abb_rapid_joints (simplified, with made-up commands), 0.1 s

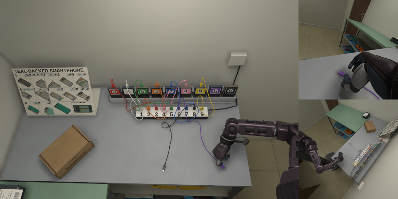R joints -58 48 47 105 106 -73 -56, 188 -389 41, -21 27 -94, 81 59 -1, 9, tips 14 24 90, 15 55 91, 5 36 63, -8 34 55, -18 33 50. Torso joints 726. Base. Camera 478 -51 1240, 4 -52 -85, -99 7 -8
MoveAbsJ [-57.7,47.6,46.7,105.4,105.7,-73.4,-55.6], v10, fine, tool0;
g_MoveTo 9.4;
Set_thumb [14.1,23.7,90.2];
Set_index [14.6,54.9,91.3];
Set_middle [5.2,36.5,62.6];
Set_ring [-8.1,33.6,55.2];
Set_little [-17.8,32.9,50.0];
Set_torso [725.6];
Set_base [0.0,0.0,0.0];

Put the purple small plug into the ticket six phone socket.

MoveAbsJ [-56.6,48.2,41.9,102.5,106.8,-71.5,-58.7], v200, fine, tool0;
g_MoveTo 9.3;
Set_thumb [14.9,23.4,90.5];
Set_index [14.6,55.1,91.3];
Set_middle [5.2,36.6,62.8];
Set_little [-17.7,32.9,50.1];
Set_base [0.2,0.1,0.0];
